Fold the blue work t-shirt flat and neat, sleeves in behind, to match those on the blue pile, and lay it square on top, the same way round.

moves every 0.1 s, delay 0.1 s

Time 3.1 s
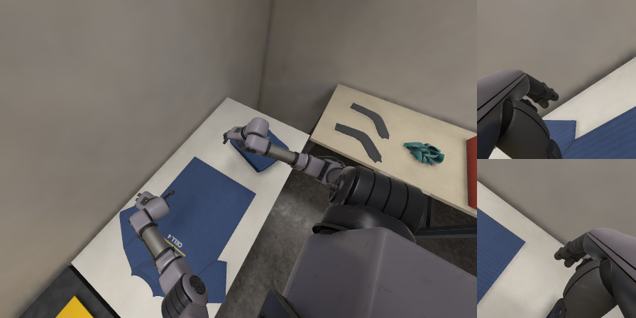C562 R493671361500600500415500553096t515488623i526605624m505606625r484606622l460602603e585636310 L388701295479598506589521459096t515512623i526395624m505394625r484394622l460398603e465634217 E443563

L461484488509495519500
L460479489511497521500
L463476489513500520500
L467473491513503520500
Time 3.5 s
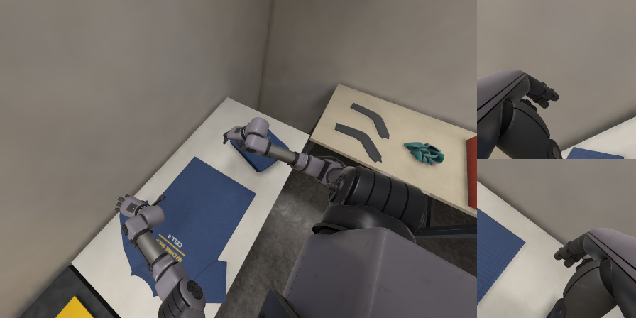C562 R493671361500600500415500553096t515488623i526605624m505606625r484606622l460602603e585636310 L371693291453586519580551468096t515512623i526395624m505394625r484394622l460398603e463636213 E443563

L473474492512507518500
L479474494512512516500
L486479494510515512500
L492484494507517508500e496504488
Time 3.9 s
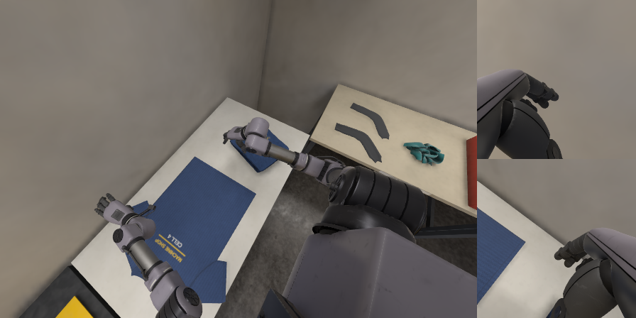C562 R493671360500600500415500553096t515488623i526605624m505606625r484606622l460602603e585636310 L361682289440569540561572467096t515512623i526395624m505394625r484394622l460398603e461637209 E443563

L497490492503519503500e496504488
L501498489499519499500e496504488
L503505484496517494500
L503512478492515490500
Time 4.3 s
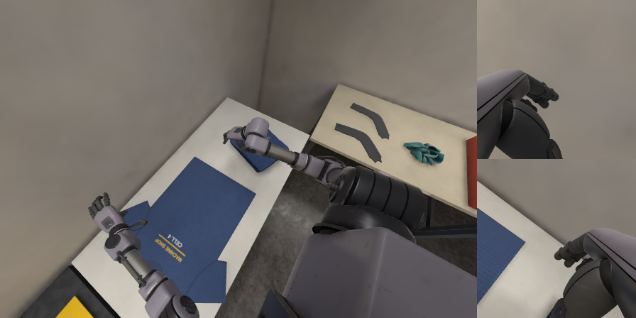C562 R493671361500600500415500553096t515488623i526605624m505606625r484606622l460602603e585636310 L362680285454569555551572452096t515512623i526395624m505394625r484394622l460398603e460639204 E443563

L503516473488512487500
L502518468486507485500
L500519462484502484500
L498518458482498484500
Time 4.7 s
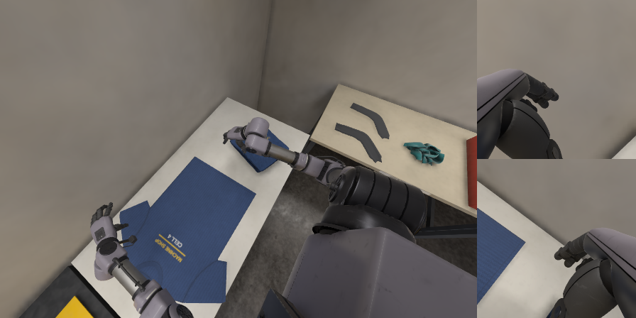C562 R493671361500600500415500553096t515488623i526605624m505606625r484606622l460602603e585636310 L364687274474584547555553436096t515512623i526395624m505394625r484394622l460398603e459640200 E443563

L496515456482495485500
L494511456483491487500
L494508456484489488500
L494505460485488491500
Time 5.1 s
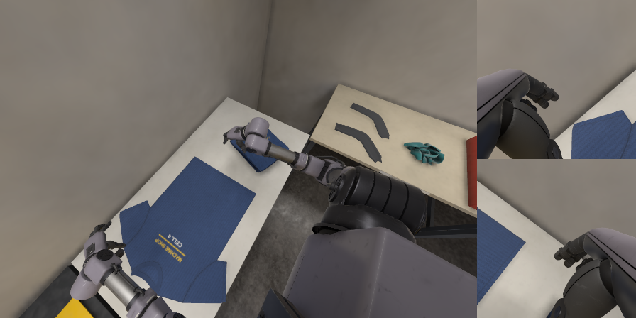C562 R493671361500600500415500553096t515488623i526605624m505606625r484606622l460602603e585636310 L363694252492597521572520433096t515512623i526395624m505394625r484394622l460398603e457641194 E443563

L495503463487488493500
L495501468489489495500
L496500475491491496500
L497499482493493497500
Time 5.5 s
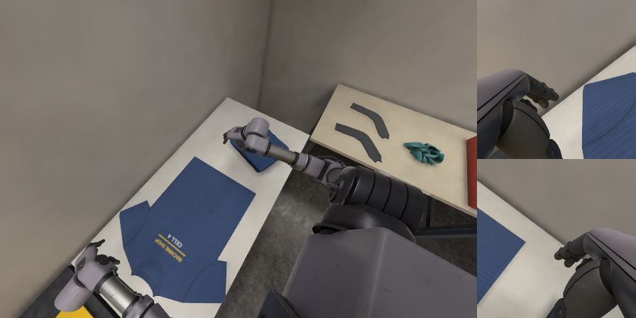C562 R493671360500600500415500553096t515488623i526605624m505606625r484606622l460602603e585636310 L361695237499600504583503444096t515512623i526395624m505394625r484394622l460398603e456641192 E443563

L498499489496495498500
L499500495
L500500499499499500500
hold
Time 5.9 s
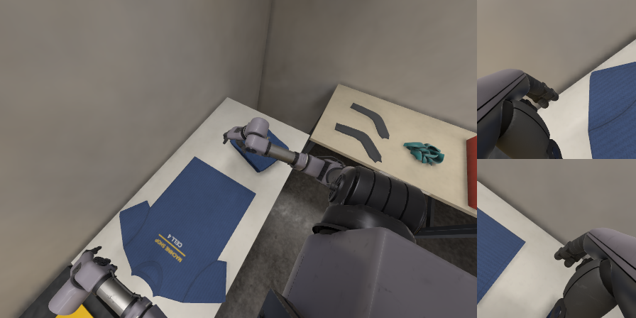C562 R493671361500600500415500553096t515488623i526605624m505606625r484606622l460602603e585636310 L361694234500600501585500448096t515512623i526395624m505394625r484394622l460398603e456641191 E443563

hold
L500500500
E509500
E532500
E566501
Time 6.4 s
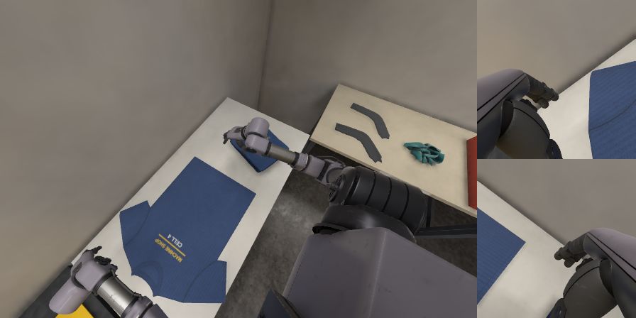C562 R494671361500600500415500553096t515488623i526605624m505606625r484606622l460602603e585636309 L361694235500600500585500447096t515512623i526395624m505394625r484394622l460398603e456641192 E443563

E600501
E627501
E641501
E641501
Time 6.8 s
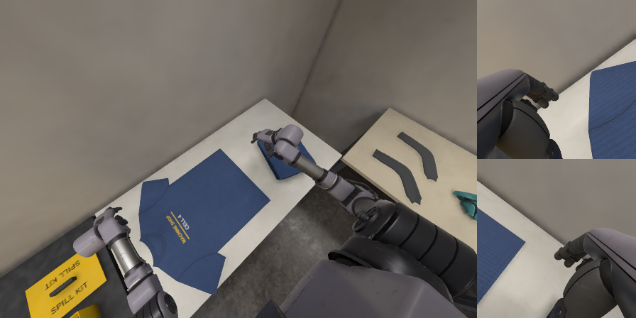C562 R545671352500600500444500583096t515488623i526605624m505606625r484606622l460602603e608636268 L372694291500600500556500417096t515512623i526395624m505394625r484394622l460398603e441641214 E467563

E625501
E596501
E560501
hold
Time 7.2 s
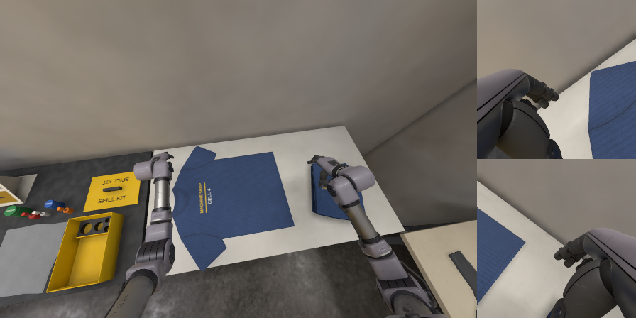C563 R596671316500600500492500600096t515488623i526605624m505606625r484606622l460602603e609636212 L415694347500600500509500400096t515512623i526395624m505394625r484394622l460398603e438641245 E496563

hold
hold
hold
hold
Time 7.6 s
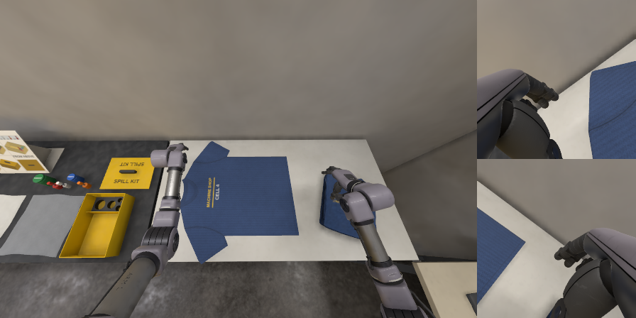C563 R601671309500600500499500600096t515488623i526605624m505606625r484606622l460602603e608636205 L423694352500600500502500400096t515512623i526395624m505394625r484394622l460398603e438641249 E500563

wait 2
R500504500e500504500 L500504500e500504500
R500512500e500511500 L500512500e500512500
R500520500e500519500 L500520499e500519500
R500525500e498523500 L500525499e500522500
R500526500e497524500 L500527500e500522500
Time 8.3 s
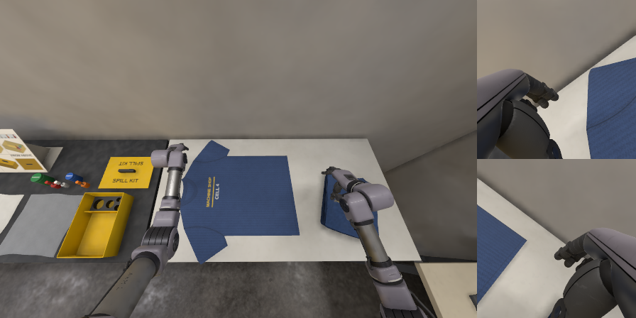C563 R601672309500600500499500600096t515488623i526605624m505606625r484606622l460602603e607637205 L423695352500600500502500400096t515512623i526395624m505394625r484394622l460398603e438642249 E500563

R500525500e498524499 L500525500e500522500
R500523500e499522500 L500522501e500522500
R500522500e500522500 L500521500e500522500
R500521500e500522500 L500521500e500522500
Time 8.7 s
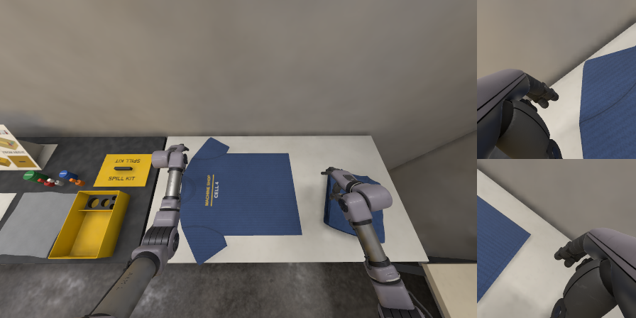C563 R601673309500600500499500600096t515488623i526605624m505606625r484606622l460602603e606638205 L423696352500600500502500400096t515512623i526395624m505394625r484394622l460398603e439642250 E500563

R500520500e501521500 L500521500e500522500
R500517500e502520500 L500518500e500522500
R500512500e504516500 L500512500e500519499
R500505500
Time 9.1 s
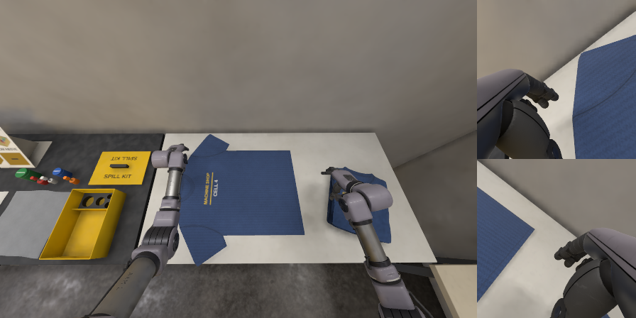C563 R601672309500600500499500600096t515488623i526605624m505606625r484606622l460602603e607637205 L423695352500600500502500400096t515512623i526395624m505394625r484394622l460398603e439642249 E500563

hold
L500500501
hold
hold
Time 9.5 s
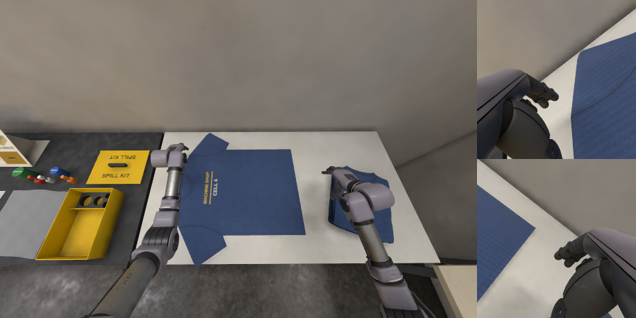C563 R601671309500600500499500600096t515488623i526605624m505606625r484606622l460602603e608636205 L422694352500600500502500400096t515512623i526395624m505394625r484394622l460398603e438641249 E500563

R498501504t500502501i500498501m500497500r500497500l500498501 L500501500t500498501i500502501m500503500r500503500l500502501
R495502509t500506501i499494501m500494500r501494500l501496502 L500502500t500494501i499506501m500506500r501506500l501504502
R492503515t500509501i499491501m500491500r501491500l501494503 L500503500t500491501i499509501m500509500r501509500l501506503
R490504520t500510501i499490500m500490500r501490500l501494503 L500505500t500490501i499510500m500510500r501510500l501506503
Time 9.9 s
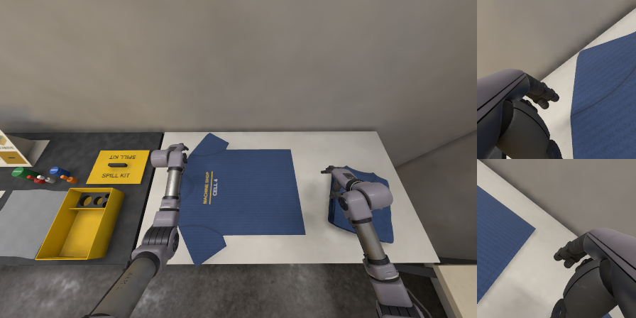C563 R600672311500600500499500600096t515491624i526602625m505603625r484603622l461600604e605638207 L423695352500600500502500400096t515509624i526398625m505397625r484397622l461400604e438641249 E500563

R488507525t500510500i499491500m500489500r501490500l501494503 L500506500t500490500i499509500m500511500r501510500l501506503
R486509528t500510500i499491500m500489500r501490500l502493503 L500506500t500490500i499509500m500511500r501510500l502507503
R485511529t500504500i500499500m500499500r501494500l501493502 L500506500t500496500i500501500m500501500r501506500l501507502
R485512528t500511500i500494500m500497500r501494500l502492501 L500508500t500489500i500507500m500503500r501506500l502508501
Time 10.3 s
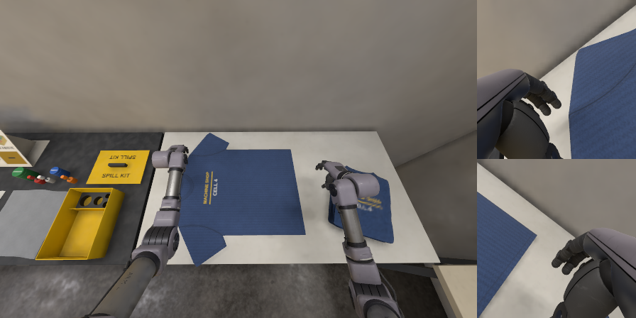C563 R594675322500600500499500600068t515505625i524588626m505588625r486588622l463590609e588646221 L423697352500600500502500400068t515495624i524412626m505412625r486412622l463410609e439641250 E500563

R486514527t500501500i500499500r500499500l500498500 L500508500t500499500i500501500r500501500l500502500
R486515526t500502500i500496500m500495500r500498500l500498500 L500507500t500498500i500504500m500505500r500503500l500502500
R487516525t500508500i500496500 L500507500t500492500i500504500
R487517524t501525496i499488499m500495499 L500507500t501475496i499512499m500505499
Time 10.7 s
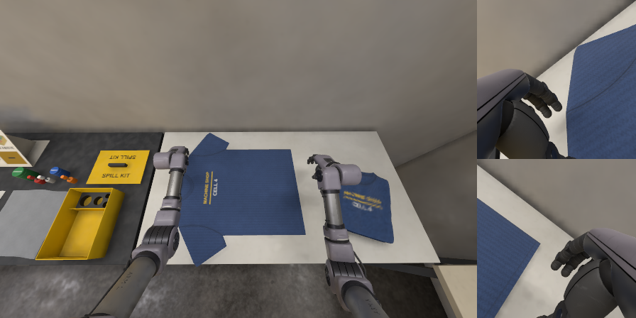C563 R588681333500600500498500600061t515509625i524585626m505585625r486585622l464585609e577647232 L423700352500600500502500400061t515491625i524415626m505415625r486415622l464415609e439640250 E500563

R488518522t500499500i500499500m500499500r500499500 L500507500t500501500i500501500m500501500
R489519521t500491500i500502500m500499500r500499500l500499500 L500507500
R490519520t499486501i500505500m500501500 L500507500
R490520520 L500507500
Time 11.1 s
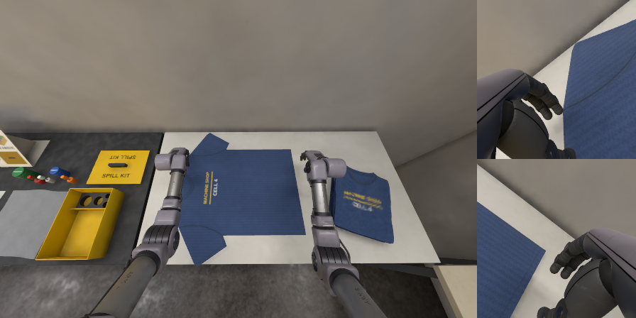C563 R583689343500600499499501600054t515513624i524582626m505583625r486584622l464584609e569645241 L423703352500600500502500400055t515487625i524418626m505416625r486417622l464416609e439640251 E500563

R491520517t500498500 L500506500
R491521516l500501500 L500507500
R491524515 L500507500
R492525514 L499506500
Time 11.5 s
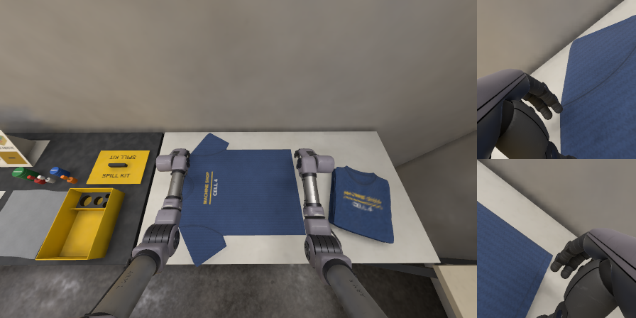C563 R579697350500600500498500600058t515510624i524583625m505584625r486584622l464584609e564642248 L423706352500600500502500400058t515490625i524417626m505416625r486417622l464416609e439640252 E500563

R494524511 L500506500
R495521508 L500506500
R497516506 L500504500
R498511504 L500502500
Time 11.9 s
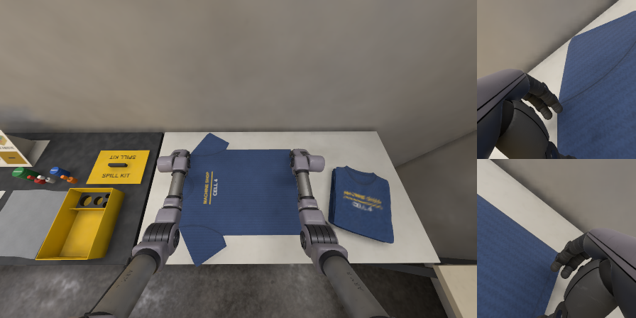C563 R576707354500600500498500600058t515510624i524583625m505584625r486584622l464584609e562639254 L423709352500600500502500400058t515490625i524417626m505416625r486417622l464416609e439639252 E500563

R499506502500499500500 L500501500
hold
hold
hold
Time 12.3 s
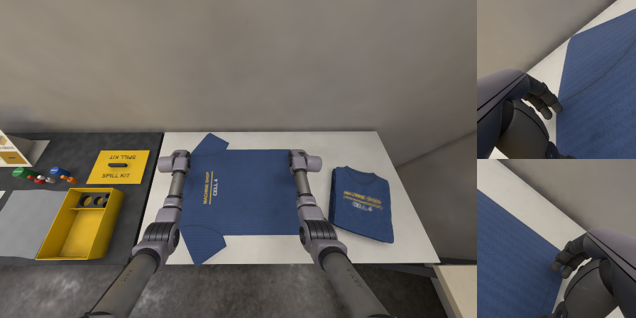C563 R576709355500600500498500600058t515510624i524583625m505584625r486584622l464584609e562638256 L423709352500600500502500400058t515490625i524417626m505416625r486417622l464416609e439639252 E500563

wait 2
R500501500 L501501500
R500502500 L501502500
R500503500 L502504500
R499504500 L503504500
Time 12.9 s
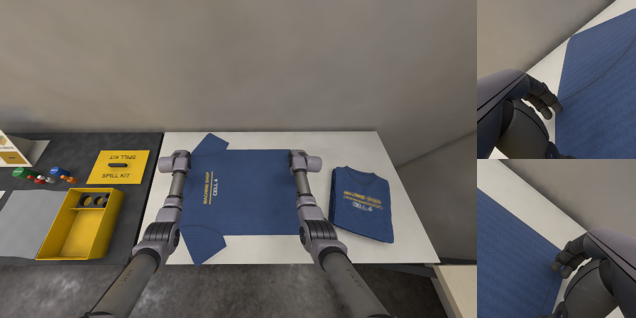C563 R576710355500600500498500600058t515510624i524583625m505584625r486584622l464584609e562638256 L423710352500600500502500400058t515490625i524417626m505416625r486417622l464416609e439639253 E500563

R498506500 L503505500
R498507500 L503506500
R499507500 L502507500
R500506500 L502507500
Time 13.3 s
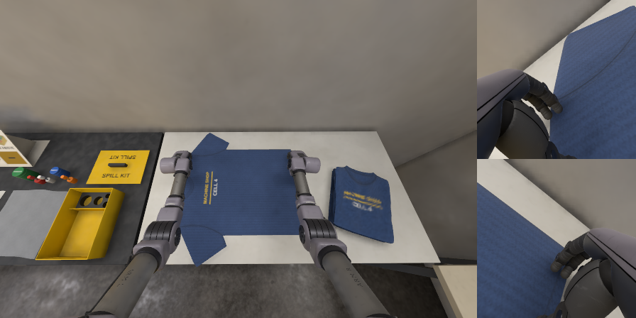C563 R575712355500600500498500600058t515510624i524583625m505584625r486584622l464584609e561637257 L424712352500600500502500400058t515490625i524417626m505416625r486417622l464416609e440638253 E500563

R500507500 L502507500
R499507500 L502507500
R499507500 L501507500
R500506500 L500506500
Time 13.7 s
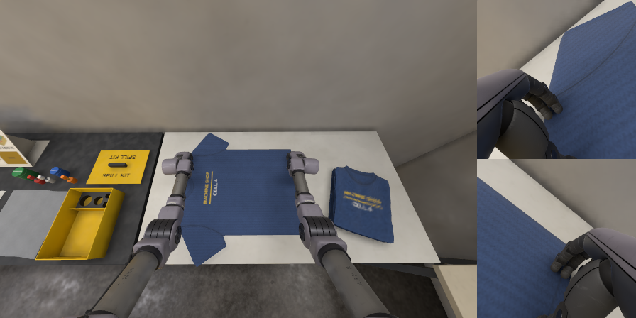C563 R575715355500600500498500600058t515510624i524583625m505584625r486584622l464584609e561636258 L425715352500600500502500400058t515490625i524417626m505416625r486417622l464416609e440638255 E500563

R500503501 L500504500
R500502500 L500503500
Rm500500501 Li500499500
R500502499
Ri500501500 L500502499500500500500
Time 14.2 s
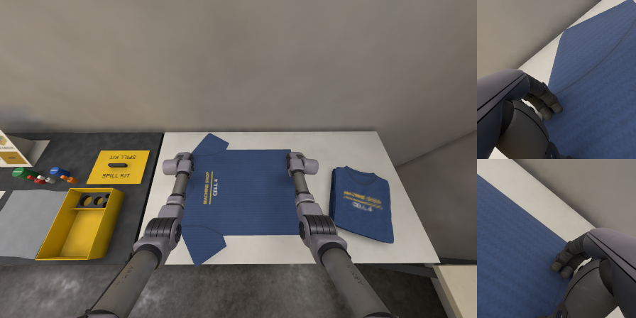C563 R575716356500600500498500600058t515510624i524583625m505583625r486583622l464584609e561635259 L425716353500600501502501400058t515491625i524418626m505417625r486417622l464416609e441637256 E500563

hold
Rt500502500i500498500m500499500r500498500l500498500 Li500501499m500502500r500502500l500502500
Rt500505500i500495500m500495500r500495500l501495500 Lt500496500i500505500m500505500r500505500l501505500
R500503499
Rt500505500i500495500m500495500r500495500l501496500 L500503498i500505500m500505500r500505500l501504500
Rt500505500i500495500m500495500r500495500l501495500 Lt500496500i500505500m500505500r500505500l501505500
Ri500495500m500495500r500495500 Lt500496500i500505500m500505500r500505500
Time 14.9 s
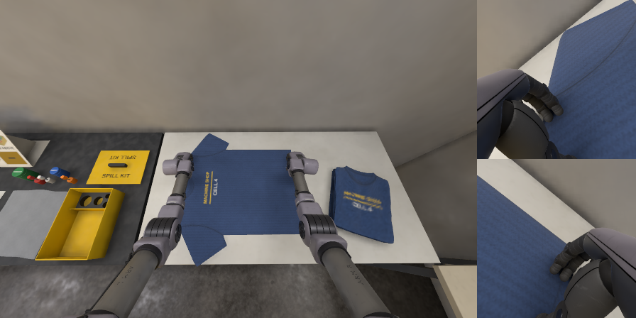C563 R575716356500600500498500600049t515513624i523578625m505577625r486578622l465578609e561635260 L425716353500600501502501400051t515489625i523423625m505422625r487423622l465422609e441637256 E500563

Rt500505500i500495500m500495500r500495500l501496500 Lt500496500i500505500m500505500r500505500l501505500
Rt500505500i500495500m500495500r500495500l501495500 Lt500495500i500505500m500505500r500505500l501505500
Rt500505500i500495500m500495500r500495500 Lt500495500i500505500m500505500r500505500l501505500
Rt500505500i500495500m500496500r500495500l501495500 Lt500494500i500505500m500505500r500505500l501505500
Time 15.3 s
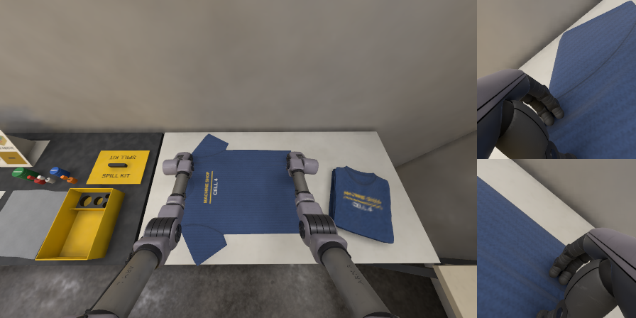C563 R575716356500600500498500600039t515517624i523572625m505571625r487571622l467572609e561635260 L425716353500600501502501400042t515486625i523428625m505429625r487429622l467428609e441637256 E500563

Rt500505500i500495500m500496500r500495500l501495500 Lt500494500i500505500m500505500r500505500l501505500
Rt500506500i500495500m500496500r500495500l501495500 Lt500493500i500505500m500505500r500505500l501505500
Rt500506500i500495500m500496500r500495500l501495500 Lt500493500i500505500m500505500r500505500l501505500
Rt500506500i500495500m500496500r500494500l501495500 Lt500493499i500505500m500505500r500505500l501505500
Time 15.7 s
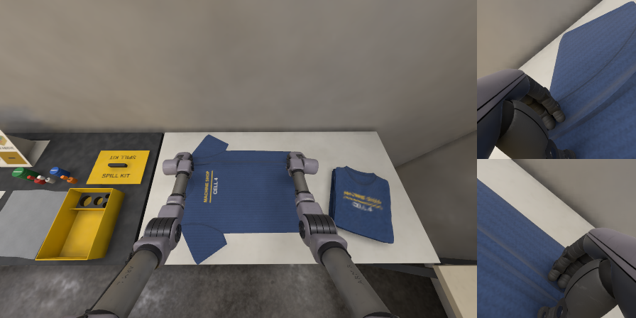C563 R575716356500600500498500600029t515521625i522566625m505566625r488565622l468566609e561635260 L425716353500600500502500400031t515481625i522434625m505435625r488436622l468435609e441637256 E500563

Rt500507500i500495500m500496500r500494500l501495500 Lt500492499i500505500m500505500r500505500l501505500
Rt500507500i499495500m500496501r501494500l501495500 Lt500493500i499505500m500505500r500505500l501505500
Rt500507500i499494500m500496501r501494500l501495500 Lt500494500i499506500m500505500r500505500l501505500
Rt500507500i499494500m500495500r501494500l501494500 L500503497t500494500i499506500m500505500r500506500l501505500
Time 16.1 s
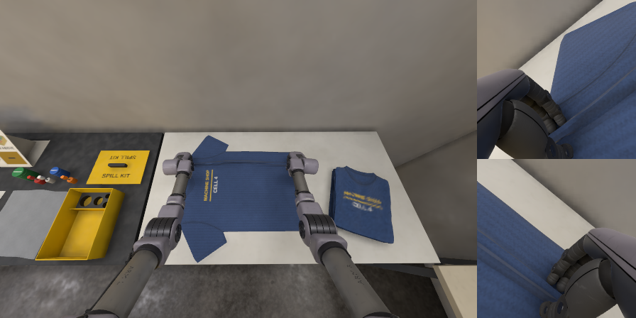C563 R575716356500600500498500600018t515528625i522560626m505561626r488557622l469560609e561635260 L425716353500600501502501400018t515474625i522440626m505441625r488442622l469441609e441637256 E500563

Rt500508500i499494500m500494500r501494500l501494500 Lt500493500i499506500m500505500r500506500l501506500
Rt500508499i499493499m500494499r501494499l501494500 Lt500493500i499506500m500505500r501506500l501506500
Rt500509499i499493499m500494500r500494499l501494500 Lt500493500i499507500m500505500r501506500l501506500
Rt500509499i499493499m500495500l501495500 Lt500492500i499507499m500505500
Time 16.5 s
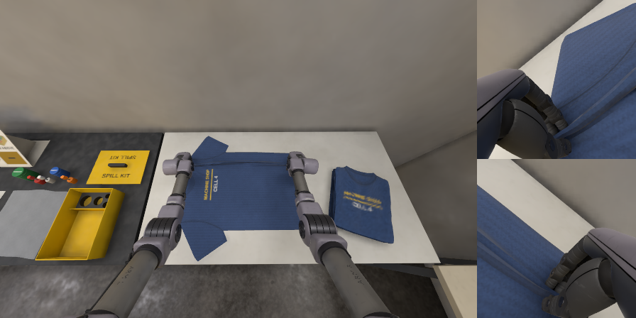C563 R575716356500600500498500600005t514533625i521554626m505554625r489550622l471552610e561635260 L425716353500600501502501400006t515468625i521446626m505447626r489449622l471448610e441637256 E500563

Rt501504499i499493499m500495500r500498500 Lt500491499m500506500
Rt501508498i500496499m500498499 Lt501487496i499507497m500503498
Rt503524492i499488496m500494497 Lt503470488i499516493m500508495
Rt505540482i498481491m500490494 Lt506457477i498524488m500512493
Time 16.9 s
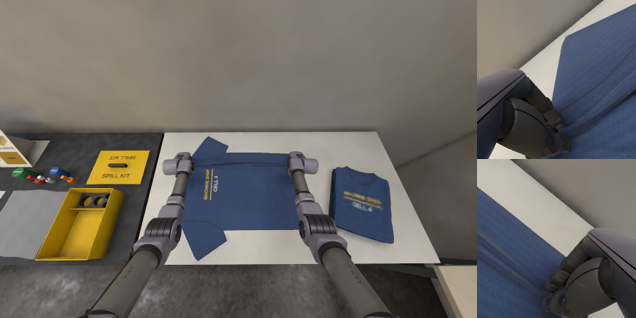C563 R575716356500600500498500600003t514533626i521551626m505551626r489547622l472548610e561635260 L425716353500600501502501400001t514466626i521449626m505449626r489452622l472451610e441637256 E500563

Rt507549473i498475487m500487493 Lt507454474i498526486m500514493
hold
hold
Rm500486492
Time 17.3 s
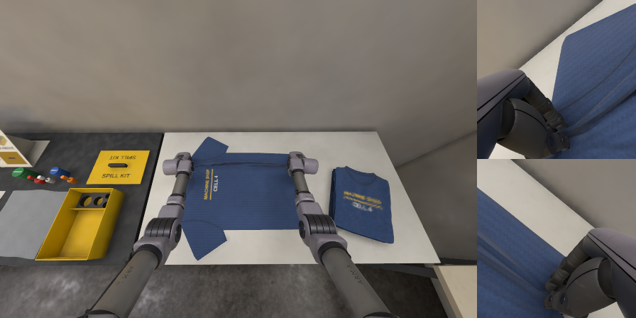C563 R575716356500600500498500600000t513536625i521551626m505551626r489547622l472548610e561635260 L425716353500600501502501400000t514464625i521450626m505449626r489452622l472451610e441637256 E500563

Ri498474486
hold
R500502497 L500502497
R500500497500500500500 L500499498
R501496497 L500496498500500500500
R501491498 L500492499
R501486500501500500500 L500487500501501500500
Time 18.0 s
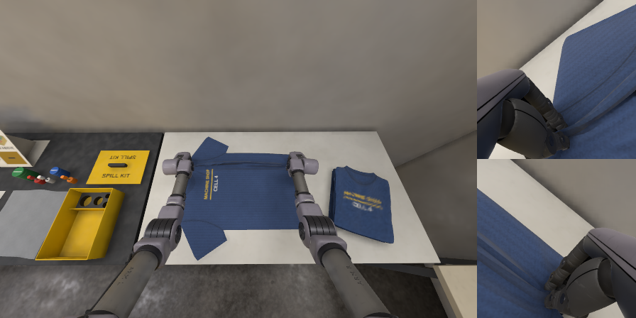C563 R575715355500600500498500600000t513537625i521551626m505552626r489548622l472548610e561636258 L425715352500600501502501400000t514464625i521450626m505449626r489452622l472451610e441638254 E500563

R500483501 L500483500
R500481501501500500500 L499481500501500500500
R501480501501500500500 L500480501
R501480501502500500500 L500479501501500500500
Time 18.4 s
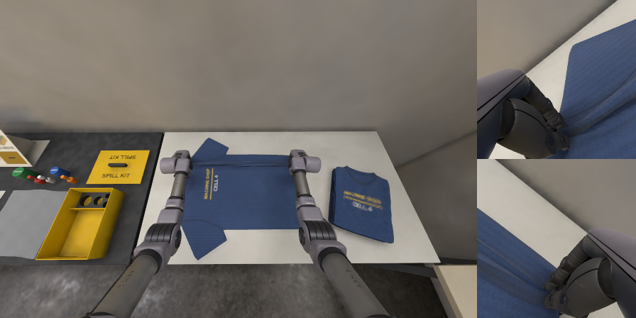C563 R575707356500600502498498600000t513537625i521551626m505552626r489548622l472548610e562639254 L425708353500600502502502400000t514464625i521450626m505449626r489452622l472451610e440640251 E500563

R500480501 L500479501502500500500
R500480500501500500500 L499480500
R500480501501500500500 L499481500501500500500
R501482501 L500482502
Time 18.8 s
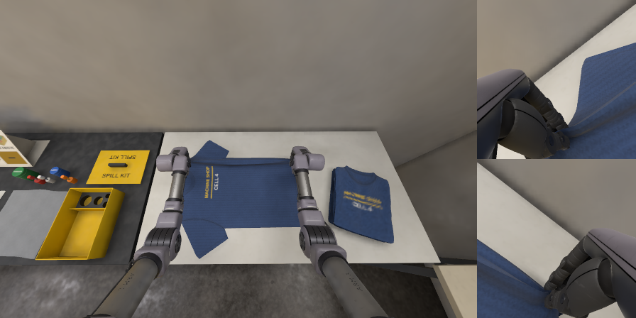C563 R575699356500600504498496600000t513537625i521551626m505552626r489548622l472548610e562641251 L425699353500600504502504400000t514464625i521450626m505449626r489452622l472451610e440642248 E500563

R500485501501500500500 L500485501
R500489500 L500489501501500500500
R500492500 L499491500
R500495501 L500495500
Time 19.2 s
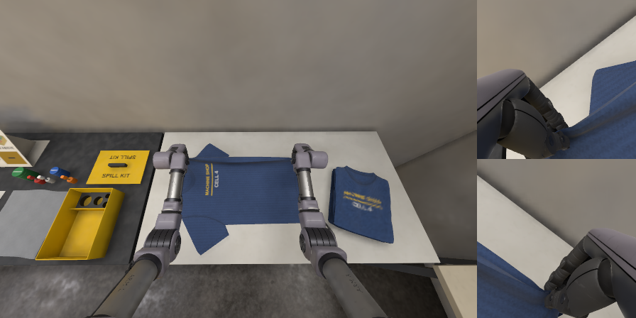C563 R575693356500600505498495600000t513537625i521552626m505552626r489548622l472548610e562641250 L425693353500600506502506400000t514464625i521450626m505449626r489452622l472451610e440642247 E500563

R500497501 L500497500
hold
hold
hold
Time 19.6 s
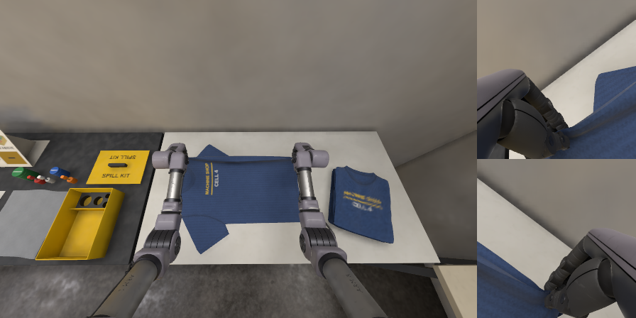C563 R575692356500600505498495600000t513537625i521552626m505552626r489548622l472548610e562641251 L425692353500600506502506400000t514464625i521450626m505449626r489452622l472451610e440642247 E500563

hold
hold
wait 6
R500498501 L500498501
R500495501501500500500 L500495501
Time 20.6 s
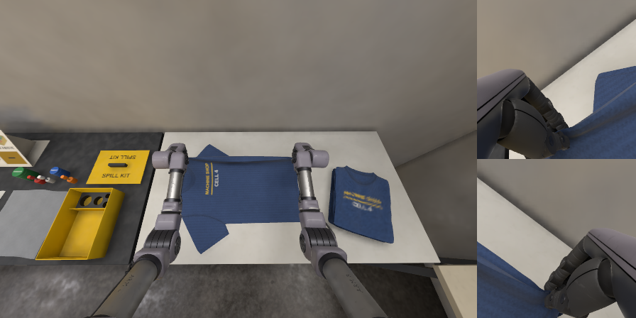C563 R575692356500600505498495600000t513537625i521552626m505552626r489548622l472548610e562641251 L425692353500600506502506400000t514464625i521450626m505449626r489452622l472451610e440642247 E500563

R500492502 L500492502501500500500
R501490501502499500500 L500490502502500500500
R501488502 L499489502
R501487502502500500500 L499487502502500500500
